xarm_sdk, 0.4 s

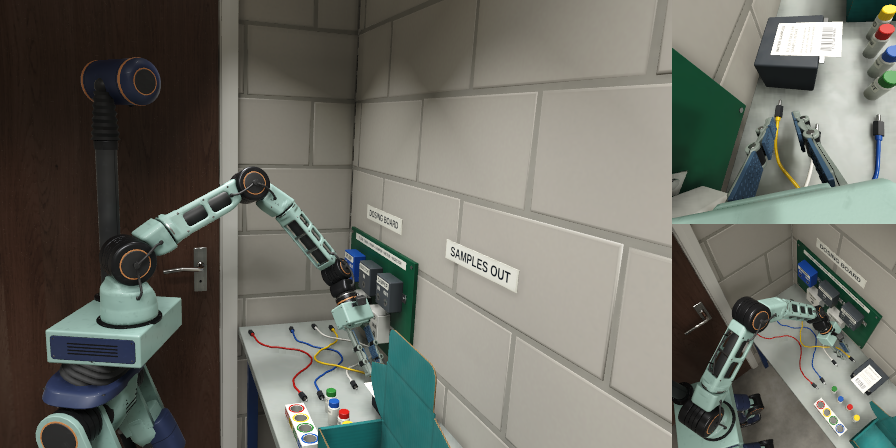R 630 155 58, 42 -45 -79, -72 -69 1, 31. Base. Camera 588 -1190 700, -5 98 -19, 100 6 4
arm.set_servo_cartesian([630.0, 154.8, 57.5, 179.3, -37.7, -45.9])
arm.set_gripper_position(189)
base.move(0.0, 0.0, 0.0)

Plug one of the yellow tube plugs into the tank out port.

arm.set_servo_cartesian([653.0, 143.4, 35.1, 179.3, -37.7, -45.9])
base.move(-0.2, 0.0, 0.0)
